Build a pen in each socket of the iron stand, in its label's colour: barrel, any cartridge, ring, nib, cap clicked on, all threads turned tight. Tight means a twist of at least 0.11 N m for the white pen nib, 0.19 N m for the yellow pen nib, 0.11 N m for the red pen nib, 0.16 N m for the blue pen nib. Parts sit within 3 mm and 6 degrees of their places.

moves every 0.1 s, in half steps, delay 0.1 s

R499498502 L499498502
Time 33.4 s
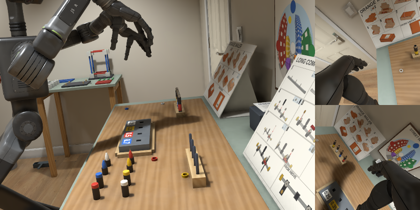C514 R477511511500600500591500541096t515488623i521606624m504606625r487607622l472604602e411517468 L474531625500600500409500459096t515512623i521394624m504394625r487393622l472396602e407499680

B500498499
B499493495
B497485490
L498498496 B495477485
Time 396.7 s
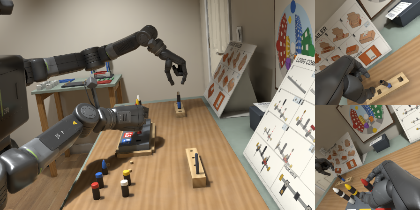C514 R477564494512528595599500487013t515527624i515566626m507543574r490540566l478539560e409563383 L515556572500600500400500500013t515473624i515433625m507457574r490460566l479461559e424528610

Rt500501500i500499500
Rt500505500i500495500
hold
Rt500505500i500495500
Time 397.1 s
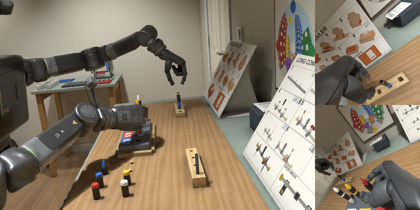C514 R477564494512528595599500487009t515530624i515564626m507543574r490540566l478539560e409562383 L515556572500600500400500500013t515473624i515433625m507457574r490460566l479461559e424528610

Rt500504500i501494500
Rt500504500i501494500
Rt500504500i501494500
Rt499505500i500494500
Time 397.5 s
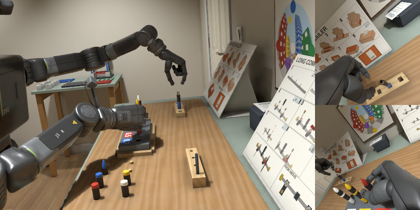C514 R477564494512528595599500487000t515535624i516557626m507543574r490540566l478539560e409562383 L515556572500600500400500500013t515473624i515433625m507457574r490460566l479461559e424528610

Rt499505500i500495500
Rt500501500i500497499
Rt503524489i505474487m500500499r500500498l500500499
Rt507544472i510457469m500500497r500500497l501500497
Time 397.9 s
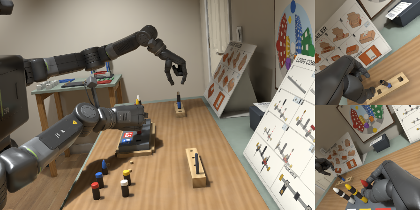C514 R477564494512528595599500487000t515537625i516553626m507543574r490540566l478539560e409562383 L515556572500600500400500500013t515473624i515433625m507457574r490460566l479461559e424528610

Rt510552458i513452455r500500497
Rt509549461i512455458m500500497r500500497l501501497
Ri512454457m500500497r500500497
Rt510544465m500500497r500500497l500500498
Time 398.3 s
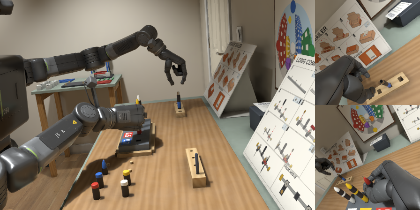C514 R477563494512528595599500487000t514546621i517553624m507543570r490540562l479540556e410563383 L515556572500600500400500500013t515473624i515433625m507457574r490460566l479461559e423528610

Rt510542466m500500497r500500497l500500498
Ri513449456m500500497l500500498
Ri508460473m499495505r500501498
Ri508462475m499500510
Rm499502513l501500499
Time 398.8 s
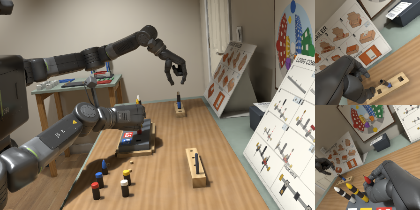C514 R477563494512528595599500487000t514547620i517554625m507542568r490540559l479540553e410563384 L515556572500600500400500500013t515473624i515433625m507457574r490460566l479461559e424528610

Rm500504514
Rm500506515
Rm499507515
Rm499508516
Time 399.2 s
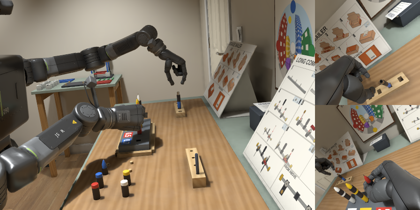C514 R477563494512528595599500487000t515548620i517556625m507540577r490541558l479540553e410563383 L515556572500600500400500500013t515473624i515433625m507457574r490460566l479461559e424528610

Rm498508516
Rm499509516
Rm499509516
hold
hold
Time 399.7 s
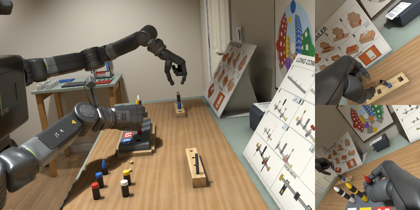C514 R477563494512528595599500487000t515549620i517557625m506540579r490541558l479540553e410563383 L515556572500600500400500500013t515473624i515433625m507457574r490460566l479461559e424528609

R501500498501514498500
R501500498501530498500
R501500498501538498500
R501500498501540498500
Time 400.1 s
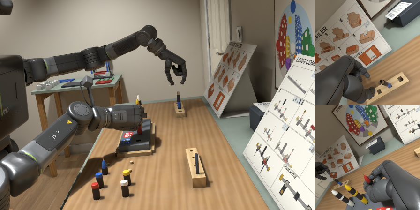C514 R477563494525528593597500474000t515549620i517557625m506540580r490541558l479540553e409568386 L515556572500600500400500500013t515473624i515433625m507457574r490460566l479461559e424528609

R501500498501542498500
R500500497503542500500i508460475m500503511e511552560
R500498497503542500500m500505512
R500498497501542498500m499506513
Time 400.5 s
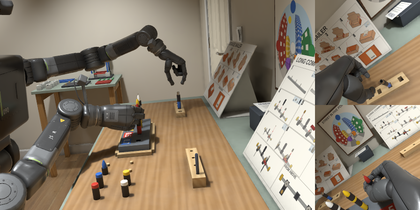C514 R478563494549528582586500449000t515548620i517557625m506541580r490541558l479540553e410579397 L515556572500600500400500500013t515473624i515433625m507457574r490460566l479461559e424528610

R498500496501542498500m499508515
R498500496501542498500m499510516e515534577
R498500496501544498500m499510516
R501498496501544498500m498510515
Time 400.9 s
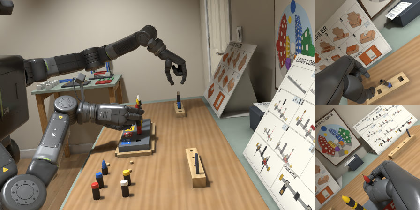C514 R478563494570529566569500427000t516549620i517557625m508542582r490541558l479540553e413587411 L515556572500600500400500500013t515473624i515433625m507457574r490460566l479461559e424528610

R499498494501542498500
R499498494503542497500e498526586
R499496494501542496500
R498496496500540497500m503495505
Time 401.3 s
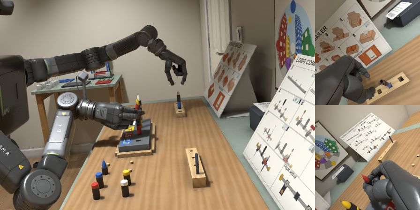C514 R479564493585528544545500411000t517548620i517557625m504544584r490541558l479540553e415592428 L515556572500600500400500500013t515473624i515433625m507457574r490460566l479461559e424528609

R499496494500528497500m503493502
R499496494501512498500m504491500
Rm504493502
Rm502496505
